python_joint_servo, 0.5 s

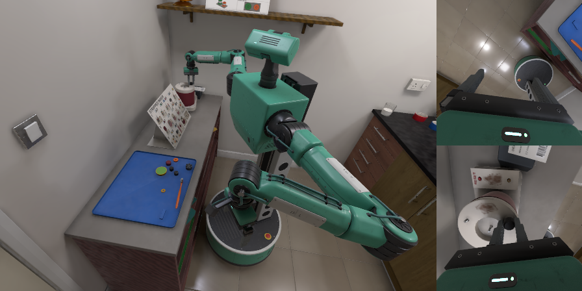R joints 82 119 -91 80 -85 83 -123, 162 -862 209, 0 0 -100, -99 13 0, 24. L joints 5 88 10 126 98 -104 37, 389 448 314, 0 0 -100, 0 -100 0, 110. Torso joints 660. Base. Camera 597 732 900, -32 -71 -63, -93 36 7
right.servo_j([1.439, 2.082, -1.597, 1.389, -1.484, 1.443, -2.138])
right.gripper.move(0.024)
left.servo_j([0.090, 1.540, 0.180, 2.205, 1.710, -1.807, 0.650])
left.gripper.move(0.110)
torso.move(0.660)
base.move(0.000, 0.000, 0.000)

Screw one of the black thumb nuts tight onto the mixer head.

right.servo_j([1.378, 2.084, -1.579, 1.396, -1.454, 1.410, -1.033])
right.gripper.move(0.000)
left.servo_j([0.091, 1.543, 0.180, 2.204, 1.713, -1.805, 0.650])
torso.move(0.659)
